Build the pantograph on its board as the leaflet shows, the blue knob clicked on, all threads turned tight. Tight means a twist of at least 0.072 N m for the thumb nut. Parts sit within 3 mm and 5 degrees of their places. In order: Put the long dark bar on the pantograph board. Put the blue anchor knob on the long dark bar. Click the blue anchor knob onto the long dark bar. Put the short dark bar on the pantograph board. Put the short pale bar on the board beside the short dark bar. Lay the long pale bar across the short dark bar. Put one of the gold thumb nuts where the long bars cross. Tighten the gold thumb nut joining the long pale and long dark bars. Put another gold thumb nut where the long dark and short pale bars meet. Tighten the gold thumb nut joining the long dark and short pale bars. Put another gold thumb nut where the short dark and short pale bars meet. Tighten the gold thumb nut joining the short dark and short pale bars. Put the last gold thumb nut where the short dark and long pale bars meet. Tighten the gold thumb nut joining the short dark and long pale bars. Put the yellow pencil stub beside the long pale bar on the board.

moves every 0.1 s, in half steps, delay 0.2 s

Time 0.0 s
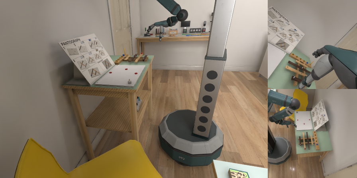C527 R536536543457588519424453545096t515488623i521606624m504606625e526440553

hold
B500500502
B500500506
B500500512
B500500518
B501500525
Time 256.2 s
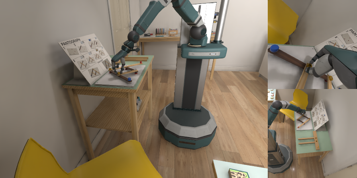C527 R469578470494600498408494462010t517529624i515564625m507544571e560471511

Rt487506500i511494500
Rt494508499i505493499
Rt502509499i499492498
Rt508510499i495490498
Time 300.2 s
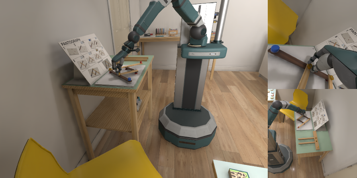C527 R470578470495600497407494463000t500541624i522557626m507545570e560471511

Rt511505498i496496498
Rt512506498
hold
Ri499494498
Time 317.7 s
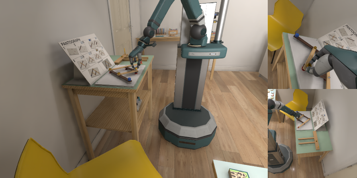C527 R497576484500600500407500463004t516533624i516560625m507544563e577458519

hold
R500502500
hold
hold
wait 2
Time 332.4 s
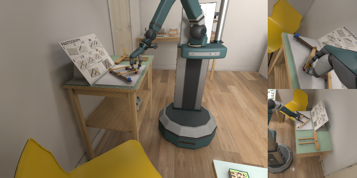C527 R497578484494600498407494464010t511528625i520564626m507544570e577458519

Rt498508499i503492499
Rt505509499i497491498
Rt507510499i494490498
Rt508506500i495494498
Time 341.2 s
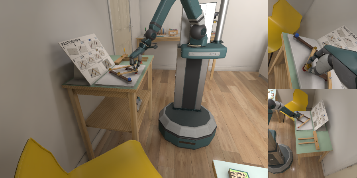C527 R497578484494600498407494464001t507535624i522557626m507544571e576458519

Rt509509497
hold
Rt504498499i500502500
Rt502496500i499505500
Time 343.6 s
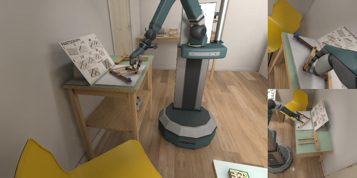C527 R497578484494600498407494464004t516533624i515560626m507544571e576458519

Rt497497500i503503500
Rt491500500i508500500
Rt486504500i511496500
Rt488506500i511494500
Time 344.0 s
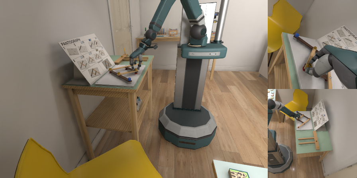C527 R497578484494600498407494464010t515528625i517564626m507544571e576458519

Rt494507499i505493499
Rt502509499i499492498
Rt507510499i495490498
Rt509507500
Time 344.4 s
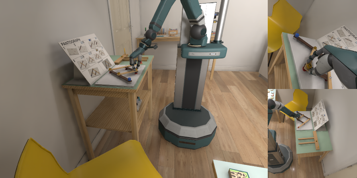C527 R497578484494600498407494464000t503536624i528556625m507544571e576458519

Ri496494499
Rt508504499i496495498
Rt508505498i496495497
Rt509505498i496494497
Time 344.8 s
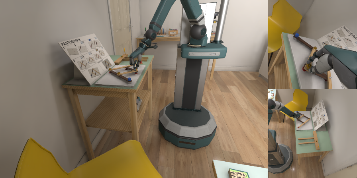C527 R497578484494600498407494464000t506537625i525555626m507544570e576458519

Rt509506498i495494497
Rt509507498i495493497
Rt509508497i496492497
Rt508509497
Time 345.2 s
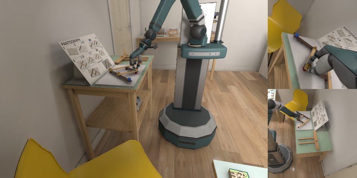C527 R497578484494600498407494464003t510533625i519559626m507544571e576458519

Rt504500500i498501500
Rt503497500i498503500
Rt502496500i499505500
Rt499496499i501503499
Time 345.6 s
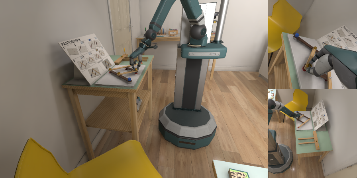C527 R497578484494600498407494464006t515531625i516561626m507544571e576458519

Rt493498500i506501500
Rt488502500i511498500
Rt487506500i512495500
Rt492508500i508494500
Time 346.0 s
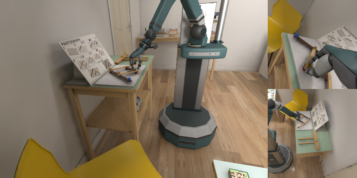C527 R497578484494600498407494464011t512528624i519564626m507544571e576458519

Rt499509499i501492499
Rt506510499i496490498
Rt508510498i494490497
Rt508505499i496494498
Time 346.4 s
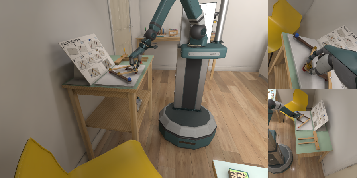C527 R497578484494600498407494464000t504537624i527555626m507544570e576458519

Ri496494498
Rt508504499i496494498
Rt509505499i496494498
Rt509506498i495494497
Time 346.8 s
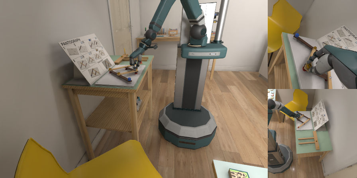C527 R497578484494600498407494464000t505536624i525556626m507544571e576458519

Rt510507498i495494497
Rt510508498i495493497
Rt509509497
Rt508509497
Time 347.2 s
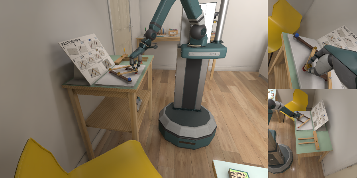C527 R497578484494600498407494464004t511533625i518559626m507544571e576458519

Rt504498500i499501500
Rt503495500i500504500
Rt501495500
Rt496497500i504502500
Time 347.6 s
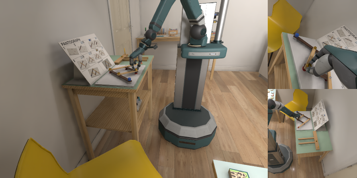C527 R497578484494600498407494464006t515531624i515561626m507544571e576458519

Rt490501500i509499500
Rt486505500i512496500
Rt489507500i510494500
Rt496508499i504493499
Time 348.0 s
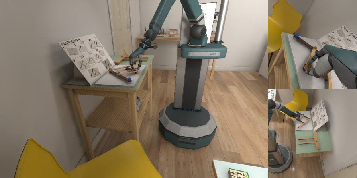C527 R497578484494600498407494464010t510528625i521563626m507544571e576458519

Rt504510499i498491498
Rt507510499i494490497
Rt508506500i495493498
hold
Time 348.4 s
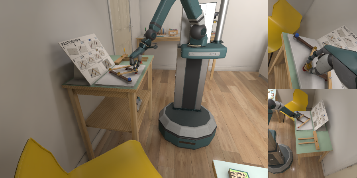C527 R497578484494600498407494464000t504537624i527555625m507544570e576458519

Rt508505499i497495498
R500502500t508505498i496494497
Rt509505498i495494497
Rt509506497i495494497
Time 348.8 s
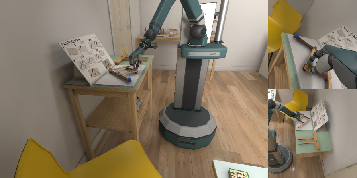C527 R497578484494600498407494464000t506536625i524556626m507544570e576458519

Rt510507497i496493497
Ri497492497
Rt507509498
Rt503499500i498501500
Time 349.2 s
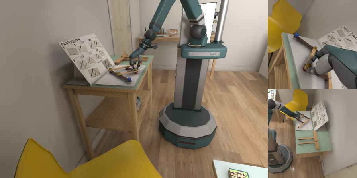C527 R497578484494600498407494464004t513533624i517559626m507544570e576458518

Rt503497500i499504500
Rt502496500i499505500
Rt498497500i501503500
Rt492499500i507501500
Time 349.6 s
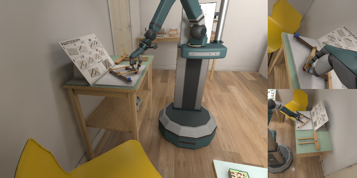C527 R497578484494600498407494464008t516530624i515562626m507544571e576458518

Rt487503500i511497500
Rt487506500i512494500
Rt493507500i507493500
Rt501509499i500492499
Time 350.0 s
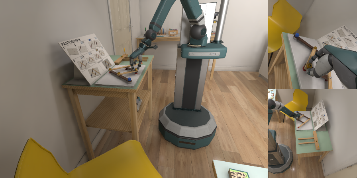C527 R497578484494600498407494464007t505531625i526561626m507544570e576458518

Rt507510499i495490498
Rt508509499i495490498
Rt508505499i496494498
hold
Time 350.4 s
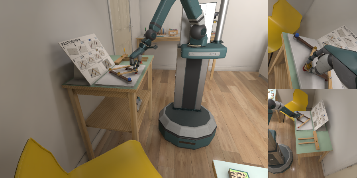C527 R497578484494600498407494464000t505537624i526555626m507544571e576458518

Rt508505499i495495497
Rt509505498
Rt510506498i495494497
Ri495493497
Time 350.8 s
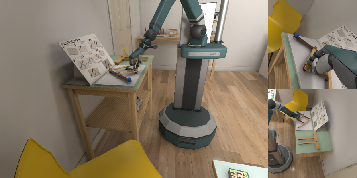C527 R497578484494600498407494464000t506536624i523557626m507544571e576458518

Rt510508497
hold
hold
Rt503498500i498503500
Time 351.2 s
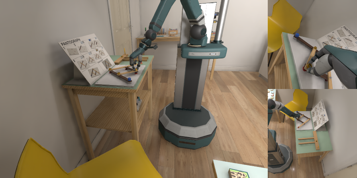C527 R497578484494600498407494464004t512532624i517559626m507544570e576458518

Rt502496500i498505500
Rt500496500i499505500
Rt495498500i505502500
Rt489501500i510498500
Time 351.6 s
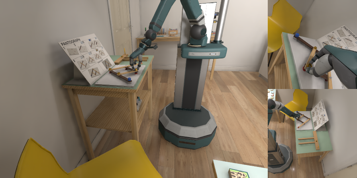C527 R497578484494600498407494464008t516530624i515562626m507544571e576458518

Rt487505500i513495500
Rt490507500i509494500
Rt497508500i502493499
Rt504510499i496491498
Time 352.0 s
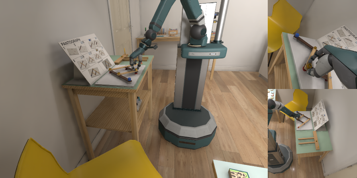C527 R497578484494600498407494464007t505531624i526561626m507544570e576458518

Rt508510498i495490497
Rt508506499i496493498
Rt508504499i497494498
Rt508504499i496494498
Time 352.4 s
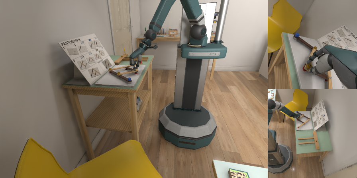C527 R497578484494600498407494464000t505538624i526555626m507544571e576458518

Rt509505499i496494498
Rt509506498i495494497
Rt510506498i495494497
Rt510507498i495493497
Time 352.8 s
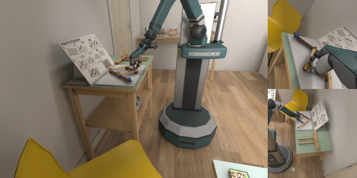C527 R497578484494600498407494464000t507535624i523557626m507544571e576458518

Rt510509497
hold
Rt504499500i499501500
Rt502496500i499504500
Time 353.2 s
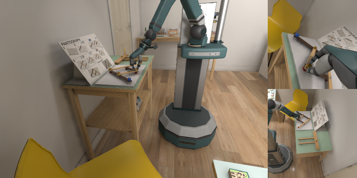C527 R497578484494600498407494464004t514532625i516559626m507544570e576458518

Rt501496500i499505500
Rt496497500i502503500
Rt491500500i508500500
Rt487504500i512496500
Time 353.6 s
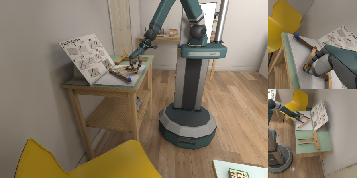C527 R497578484494600498407494464010t516529625i515563626m507544571e576458518

Rt488506500i511494500
Rt494508499i505493499
Rt502509499i499491498
Rt508510499i495490498
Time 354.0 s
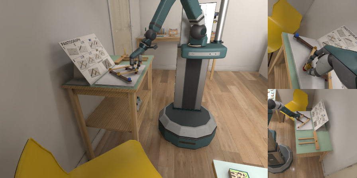C527 R497578484494600498407494464005t503532625i528560626m507544570e576458518

Rt509506500
Ri496494498
Rt508505499i496494498
Rt508505498i495495497
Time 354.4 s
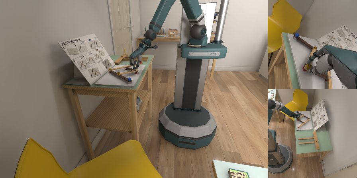C527 R497578484494600498407494464000t505536625i526555626m507544570e576458519

Rt509506498
Rt510506498i495494497
Ri496493497
Rt510508497i496492497
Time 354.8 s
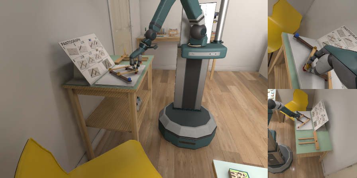C527 R497578484494600498407494464001t508534624i522558626m507544571e576458518

hold
Rt505500500i498501500
Rt503498500i499503500
Rt502496500i499505500
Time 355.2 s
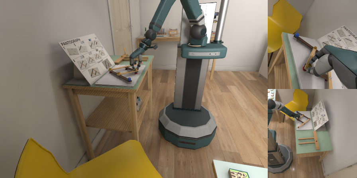C527 R497578484494600498407494464005t514532624i516559626m507544571e576458518

Rt499497500i501504500
Rt493498500i505502500
Rt488502500i511497500
Rt487506500i512494500
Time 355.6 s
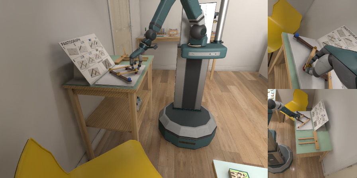C527 R497578484494600498407494464010t516529625i516564626m507544571e576458518

Rt492507500i508493500
Rt499509499i501492499
Rt506510499i496490498
Rt508510498i495490497
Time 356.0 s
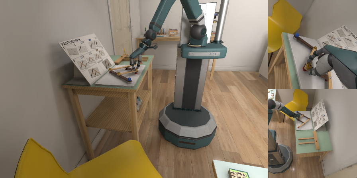C527 R497578484494600498407494464003t502533625i529558626m507544571e576458518

Rt508505499i496494498
Ri496494498
Rt508504499i495495497
Rt509505498i495495497
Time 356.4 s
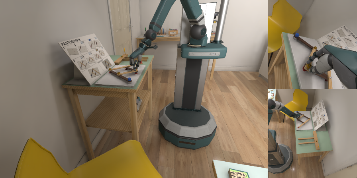C527 R497578484494600498407494464000t505537624i525555626m507544570e576458518

Rt510506498i495494497
Rt510507498i495494498
Rt510508498
Ri497492497
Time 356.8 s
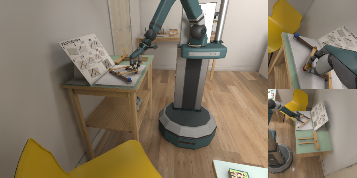C527 R497578484494600498407494464003t510533624i520558626m507544570e576458518

Rt507509497i499491497
Rt503498500i498501500
Rt502496500i499504500
Rt500496500i499505500
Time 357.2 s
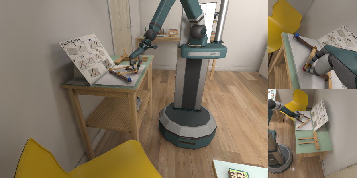C527 R497578484494600498407494464005t515532625i516560626m507544571e576458518

Rt496497500i504503500
Rt490501500i509499500
Rt487505500i513495500
Rt489507499i510493499
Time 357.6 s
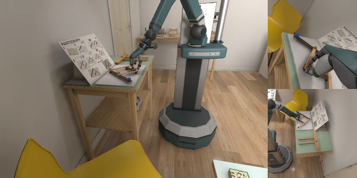C527 R497578484494600498407494464011t514528625i517564626m507544571e576458518

Rt496508499i504493499
Rt503509499i497491498
Rt507510499i494490498
Rt508506500i495493499
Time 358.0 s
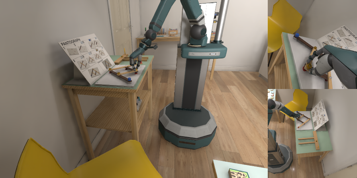C527 R497578484494600498407494464000t503535624i528557625m507544570e576458518

Rt508505499i496494498
Rt508505499
Rt509505498i497494497
Rt510506498i496494497
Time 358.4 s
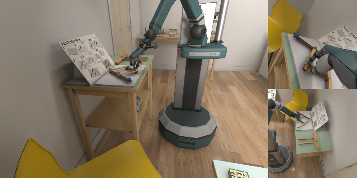C527 R497578484494600498407494464000t505536624i524556626m507544571e576458518

Rt510506498i495494497
Rt510507498i495493497
Rt509508497i496492497
Rt508509497
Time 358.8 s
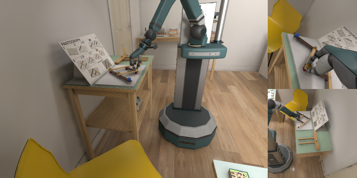C527 R497578484494600498407494464003t509533624i520558626m507544571e576458518

Rt504500500i498501500
Rt503497500i499504500
Rt502496500i499505500
Rt498497500i502503500
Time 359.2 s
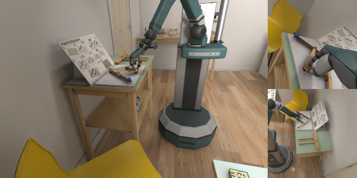C527 R497578484494600498407494464006t515532624i516560626m507544571e576458518

Rt492499500i507501500
Rt487503500i511497500
Rt487506500i511494500
Rt493507500i506493500
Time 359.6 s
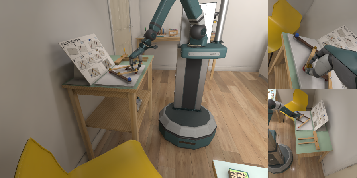C527 R497578484494600498407494464010t512528624i519564626m507544571e576458518

Rt501509499i500492498
Rt507510499i496490498
Rt508509498i495491497
Rt508505499i496494498
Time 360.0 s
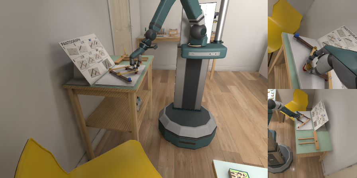C527 R497578484494600498407494464000t503536624i527556625m507544571e576458518

hold
Rt508505499i496495498
Rt509505499i496494498
Rt510506498i495494497
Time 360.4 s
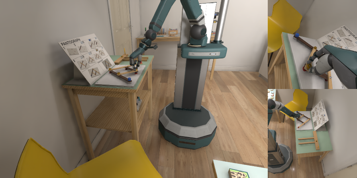C527 R497578484494600498407494464000t506536624i524556626m507544571e576458518

Rt510507498i495493497
Rt510508497
Rt509509497i498492497
hold
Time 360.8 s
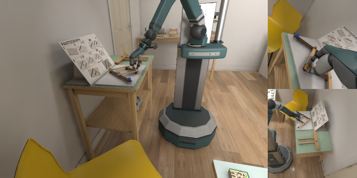C527 R497578484494600498407494464003t510533625i518559626m507544571e576458518

Rt503498500i498502500
R500500500t502495500i498505500
Rt500495500i499505500
Rt495498500i505502500
